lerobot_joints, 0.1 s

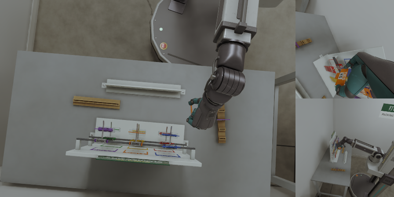R joints -8 102 13 -11 -71 -27, 619 36 1095, 1 -45 -89, 88 42 -21, 28, tips 14 12 122, 15 78 123, 7 32 70, -8 28 64, -17 31 56. Torso joints 702. Base. Camera 714 -91 2066, -9 -3 -99, -34 94 0
{"j1.pos": -8.0, "j2.pos": 101.8, "j3.pos": 12.7, "j4.pos": -11.2, "j5.pos": -70.6, "j6.pos": -27.1, "grip.pos": 30, "thumb_x.pos": 14.1, "thumb_y.pos": 12.4, "thumb_z.pos": 122.3, "index_x.pos": 14.9, "index_y.pos": 78.1, "index_z.pos": 123.1, "middle_x.pos": 7.1, "middle_y.pos": 32.5, "middle_z.pos": 70.0, "ring_x.pos": -7.8, "ring_y.pos": 28.4, "ring_z.pos": 64.1, "little_x.pos": -17.0, "little_y.pos": 30.8, "little_z.pos": 56.4, "t1.pos": 702.1, "forward.pos": 0.0, "left.pos": 0.0, "turn_left.pos": 0.0}

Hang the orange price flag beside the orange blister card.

{"j1.pos": -4.2, "j2.pos": 104.1, "j3.pos": 18.1, "j4.pos": -3.5, "j5.pos": -70.4, "j6.pos": -39.7, "grip.pos": 13, "thumb_x.pos": 14.2, "thumb_y.pos": 23.4, "thumb_z.pos": 120.3, "index_x.pos": 15.9, "index_y.pos": 62.2, "index_z.pos": 121.1, "middle_x.pos": 7.1, "middle_y.pos": 32.3, "middle_z.pos": 70.7, "ring_x.pos": -8.0, "ring_y.pos": 28.5, "ring_z.pos": 62.8, "little_x.pos": -16.4, "little_y.pos": 30.9, "little_z.pos": 56.9, "t1.pos": 702.1, "forward.pos": 0.0, "left.pos": 0.2, "turn_left.pos": 0.0}
